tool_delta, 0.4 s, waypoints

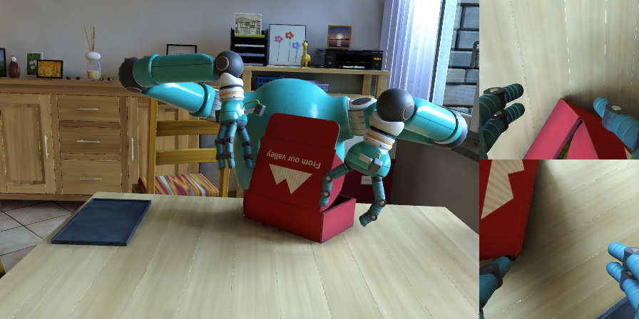R 6 263 1045, 13 95 -30, -44 -21 -87, 103, tips 0 -61 146, 12 59 147, -12 59 147. L 233 320 904, -35 94 -1, -92 -34 18, 74, tips 0 46 145, 12 -45 146, -12 -45 146. Base. Camera 422, 1 24 97, 100 -3 0

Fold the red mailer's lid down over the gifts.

R439453533512512548501t500500500i500500500m500500500 L451452512500500500500t500500500i500500500m500500500 B500500500
